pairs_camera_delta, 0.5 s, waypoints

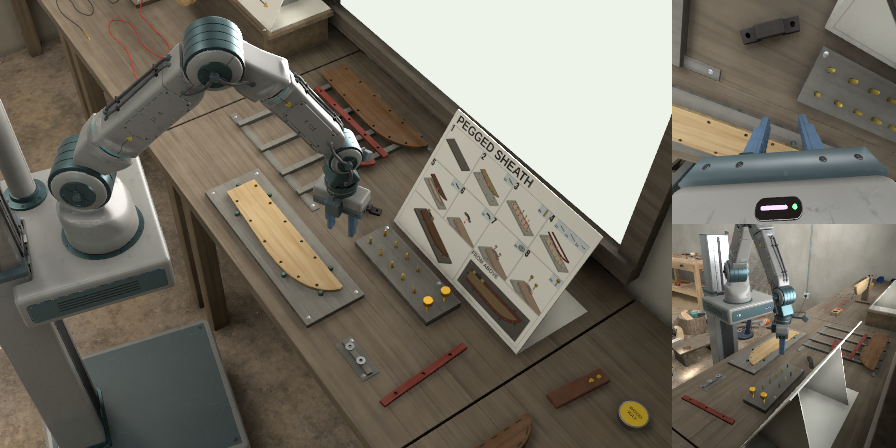R 13 5 1757, 1 66 75, 88 35 -32, 40. Base. Camera 2190, -1 -66 -75

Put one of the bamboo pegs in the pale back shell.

position x=+55 y=+2 z=-1 rotation rx=+0.1 ry=+16.5 rz=+18.5 grip=-17 | base forward=+0 left=+0 turn_left=+0.0
